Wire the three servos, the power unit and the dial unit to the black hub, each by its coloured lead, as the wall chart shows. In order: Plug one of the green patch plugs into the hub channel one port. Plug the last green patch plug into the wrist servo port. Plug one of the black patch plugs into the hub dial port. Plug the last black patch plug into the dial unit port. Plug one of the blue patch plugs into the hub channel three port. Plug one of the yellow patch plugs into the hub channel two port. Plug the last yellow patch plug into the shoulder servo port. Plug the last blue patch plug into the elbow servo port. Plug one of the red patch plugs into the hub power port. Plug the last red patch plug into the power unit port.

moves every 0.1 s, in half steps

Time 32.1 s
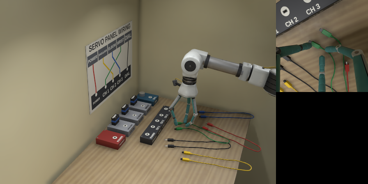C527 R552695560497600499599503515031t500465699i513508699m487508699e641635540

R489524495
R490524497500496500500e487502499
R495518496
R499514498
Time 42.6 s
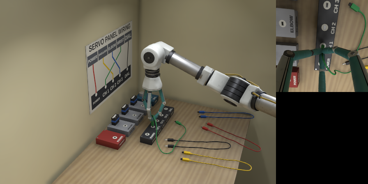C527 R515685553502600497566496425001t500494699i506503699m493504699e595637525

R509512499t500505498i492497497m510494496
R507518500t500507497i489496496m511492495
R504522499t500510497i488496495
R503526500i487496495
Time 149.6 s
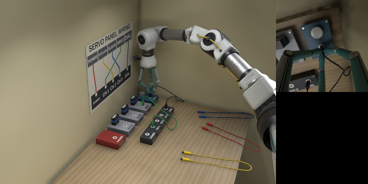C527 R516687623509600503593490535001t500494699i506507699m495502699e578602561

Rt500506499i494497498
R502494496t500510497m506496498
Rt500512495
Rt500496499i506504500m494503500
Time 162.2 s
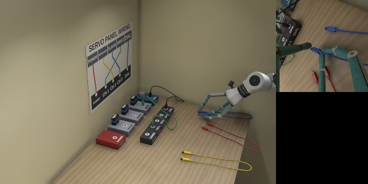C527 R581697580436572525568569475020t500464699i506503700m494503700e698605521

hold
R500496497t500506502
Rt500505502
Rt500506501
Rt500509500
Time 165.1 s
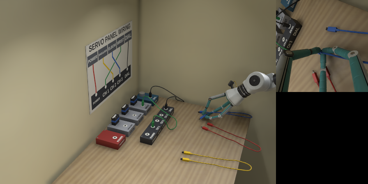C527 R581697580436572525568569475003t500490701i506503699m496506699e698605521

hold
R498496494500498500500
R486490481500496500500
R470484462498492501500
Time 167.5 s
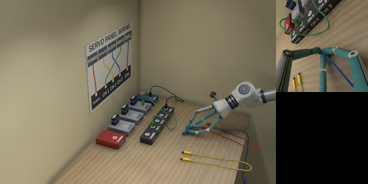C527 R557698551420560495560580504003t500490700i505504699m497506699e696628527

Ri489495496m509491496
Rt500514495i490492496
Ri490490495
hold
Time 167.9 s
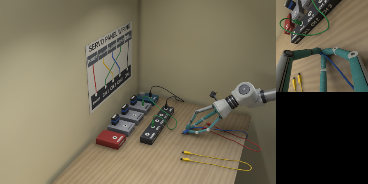C527 R557698552420560495560580504002t500491700i504505699m497507700e696628527

hold
hold
hold
hold
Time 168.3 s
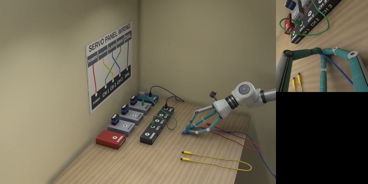C527 R557698552420560495560580504002t500491700i504504699m497507700e696628527

hold
hold
hold
hold
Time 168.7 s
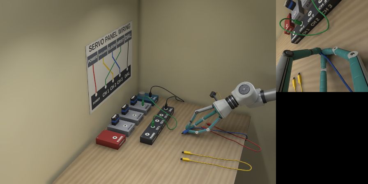C527 R557698552420560495560580504002t500491700i504504699m497507700e696628527

hold
hold
hold
hold
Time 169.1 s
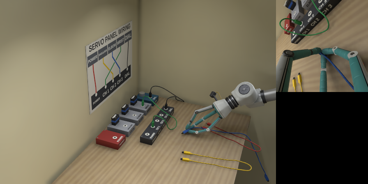C527 R557698552420560495560580504002t500491700i505504699m497507700e696628527

hold
hold
hold
hold
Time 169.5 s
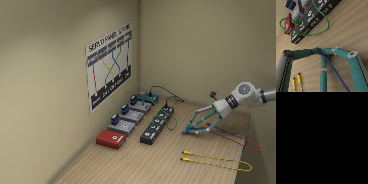C527 R557698552420560495560580504002t500491700i504504699m497507700e696628527

hold
hold
hold
hold
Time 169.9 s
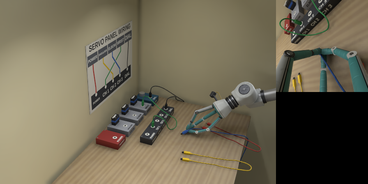C527 R557698552420560495560580504000t500495699i503501698m498506699e696628527

Rt500501500
hold
hold
hold
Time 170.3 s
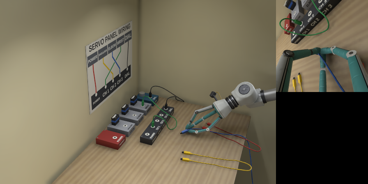C527 R557698552420560495560580504000t500491701i504499698m497504699e696628527

Rt500505498
hold
hold
hold
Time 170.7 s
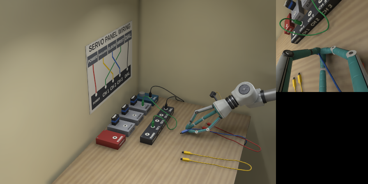C527 R557698552420560495560580504000t500491700i503499698m497504699e696628527

hold
hold
hold
hold
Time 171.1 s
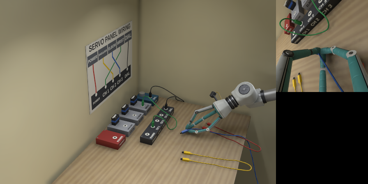C527 R557698552420560495560580504000t500491700i504499698m497504699e696628527

hold
hold
hold
hold
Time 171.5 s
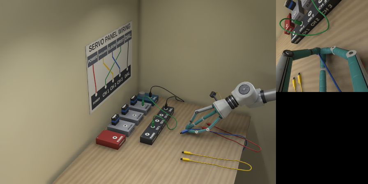C527 R557698552420560495560580504000t500491700i504499698m497504699e696628527

hold
hold
hold
hold
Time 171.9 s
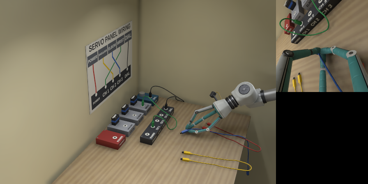C527 R557698552420560495560580504000t500491700i504499698m497504699e696628527

hold
hold
hold
hold
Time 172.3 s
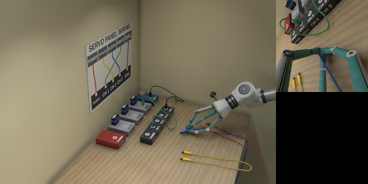C527 R557698552420560495560580504000t500491700i504499698m497504699e696628527

hold
R500488497477516499500
R500480500453534497500
R500476500436548497500
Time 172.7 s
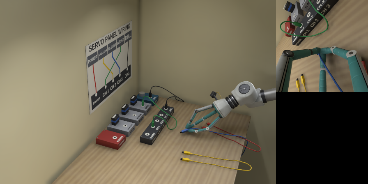C527 R557697552420560494560580493000t500491700i504499698m497504699e696627527

R501480502430552496500
R503484500429552497500
R503486500427552499500
R503488498427554499500
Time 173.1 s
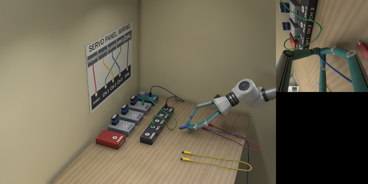C527 R557694552419559494552566446000t500491700i504499698m497504699e696621527

R502490499430550499500
R502492499450538499500
hold
R502496499490508500500
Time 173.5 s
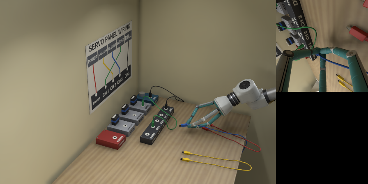C527 R557693552418557494537544418000t500491700i504499698m497504699e695618527

hold
hold
R500496497
hold
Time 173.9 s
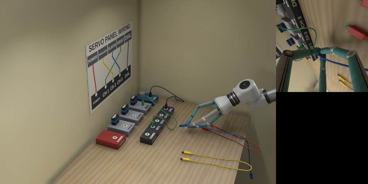C527 R557693552418557494536543417000t500491700i504499698m497504699e695618527

hold
hold
hold
hold
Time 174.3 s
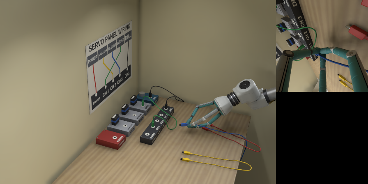C527 R557693552418557494536543417000t500491700i504499698m497504699e695618527

hold
hold
hold
hold
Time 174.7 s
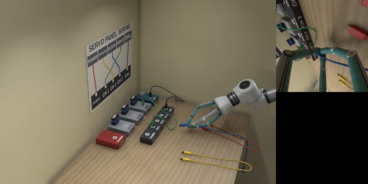C527 R557693552418557494536543417000t500491700i504499698m497504699e695618527

hold
hold
hold
hold
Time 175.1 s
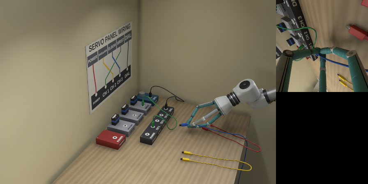C527 R557693552418557494536543417000t500491700i504499698m497504699e695618527

hold
hold
hold
hold
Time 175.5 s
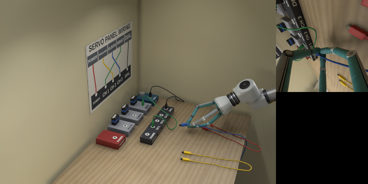C527 R557693552418557494536543417000t500491700i504499698m497504699e695618527

hold
hold
hold
hold
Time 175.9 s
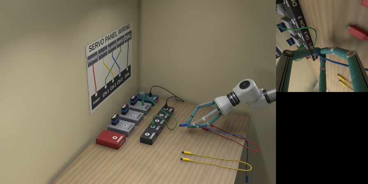C527 R557693552418557494536543417000t500491700i504499698m497504699e695618527

hold
hold
hold
hold
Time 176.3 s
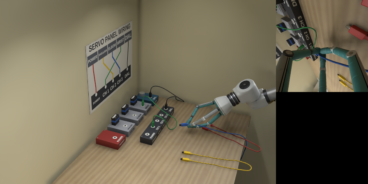C527 R557693552418557494536543417000t500491700i504499698m497504699e695618527

hold
hold
hold
hold
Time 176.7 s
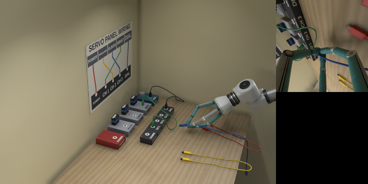C527 R557693552418557494536543417000t500491700i504499698m497504699e695618527

hold
hold
hold
hold
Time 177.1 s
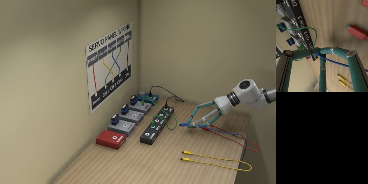C527 R557693552418557494536543417000t500491700i504499698m497504699e695618527

hold
hold
hold
hold
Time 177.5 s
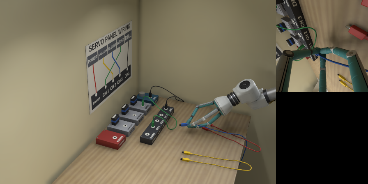C527 R557693552418557494536543417000t500491700i504499698m497504699e695618527

hold
hold
hold
hold
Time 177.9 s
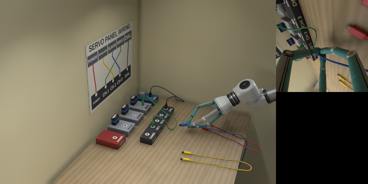C527 R557693552418557494536543417000t500491700i504499698m497504699e695618527

hold
hold
hold
hold
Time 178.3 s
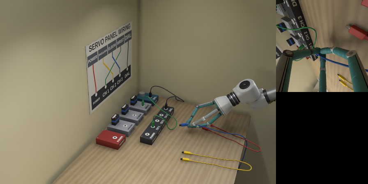C527 R557693552418557494536543417000t500491700i504499698m497504699e695618527

hold
hold
hold
hold
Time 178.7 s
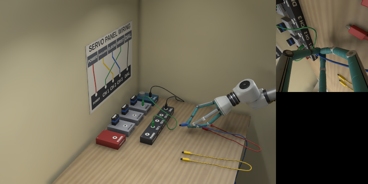C527 R557693552418557494536543417000t500491700i504499698m497504699e695618527

hold
hold
hold
hold
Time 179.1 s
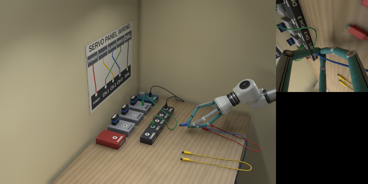C527 R557693552418557494536543417000t500491700i504499698m497504699e695618527

hold
hold
hold
hold
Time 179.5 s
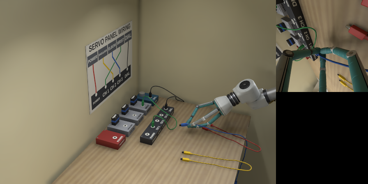C527 R557693552418557494536543417000t500491700i504499698m497504699e695618527

hold
hold
hold
hold
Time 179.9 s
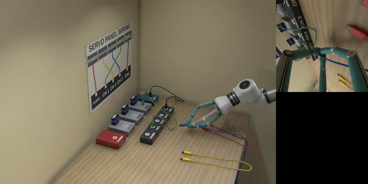C527 R557693552418557494536543417000t500491700i504499698m497504699e695618527

hold
hold
hold
hold
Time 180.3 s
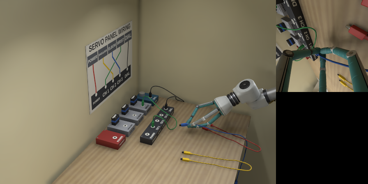C527 R557693552418557494536543418000t500491700i504499698m497504699e695618527

hold
hold
hold
hold
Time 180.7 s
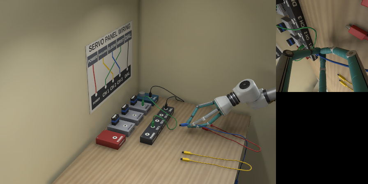C527 R557693552418557494536543418000t500491700i504499698m497504699e695618527

hold
hold
R507462512501508502500
R510428527500518503500
R514398539501524504500
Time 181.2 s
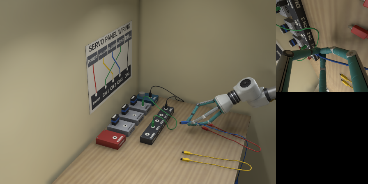C527 R557689554418557497533544416000t500491700i504499698m498504699e696616525

R513388542501526504500
R512384541501524504500
R512382536500522507500
R511376532501518509500
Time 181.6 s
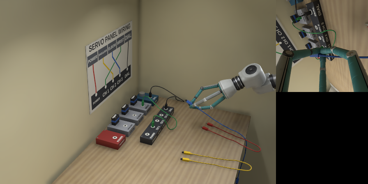C527 R559672562417555509520544413000t500491700i504499698m498504699e699604520

R510372527500514510500
R510368525503510510500
R508366521501508512500e513474473
R509362519502506513500
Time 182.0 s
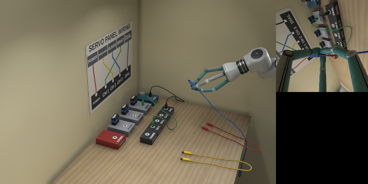C527 R561651567415550515512546412000t500491700i504499698m498504699e701596514

R509362519502504513500
R508362514502504513500
R507362512504504512500
R506364508503502510500
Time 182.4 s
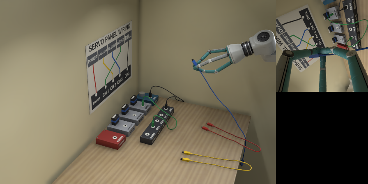C527 R561629570412545518506547412000t500491700i504499698m498504699e703591509

R505366504503502510500
R503368500501500512500
R502370496502500513500
R500374493502500513500
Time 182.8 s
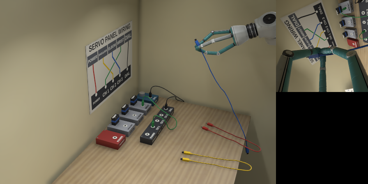C527 R562608571410539519503549413000t500491700i503499698m499503699e702586506

R501376492503500510500
R501376492503500510500e490488503
R500374490503500510500e489500513
R500376490503500510500e488508524
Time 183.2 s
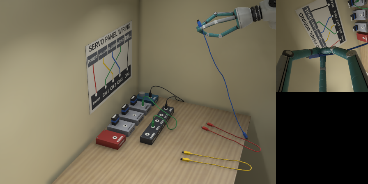C527 R561590570408535519500550413000t500491700i504498698m499504699e701582505

R500382493503500510500e486512528
R501414494501500509500e489512525
R501450494e491512519
Re497512512
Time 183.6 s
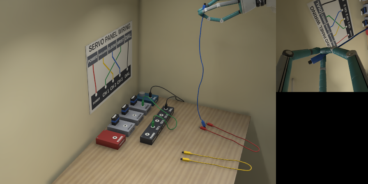C527 R561573570407530520498550414000t500491700i504498697m499504699e699583507

hold
hold
hold
hold
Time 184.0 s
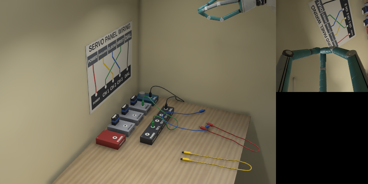C527 R561572570406529520498550414000t500491700i504498697m499504699e699583508

hold
hold
hold
hold
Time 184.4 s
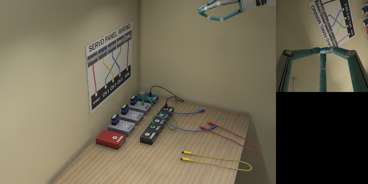C527 R561572570406529520498550414000t500491700i504498697m499504699e699583508

hold
hold
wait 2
Rt500496499i506508502m493501500
hold
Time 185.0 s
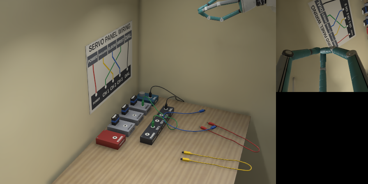C527 R561572570406529520498550414001t500490700i504499698m497505699e699583508

Rt500496499i507508502m492501500
Rt500494500i506504501m493503501
Rt500493500
Rt500492500
